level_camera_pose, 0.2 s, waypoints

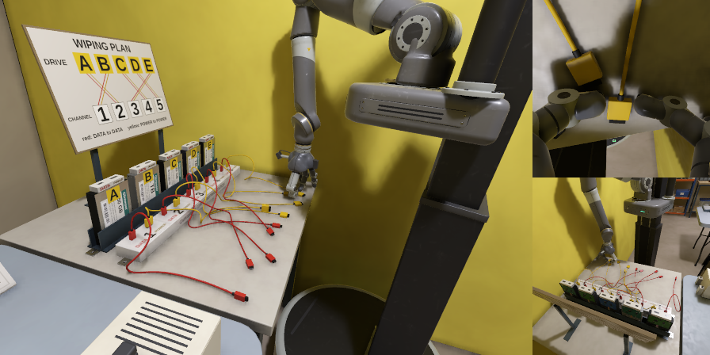R 157 446 927, 3 100 6, 50 -6 86, 26, tips 0 -27 158, 30 111 168, 0 22 161, -30 105 171. Base. Camera 454, 3 39 92, 100 -8 0
R539612482503600506550494586026t500500500i500500500m500500500r500500500 B500500500

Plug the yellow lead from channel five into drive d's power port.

R540612481503600505550494586014t500506500i500513488m500494500r500520486
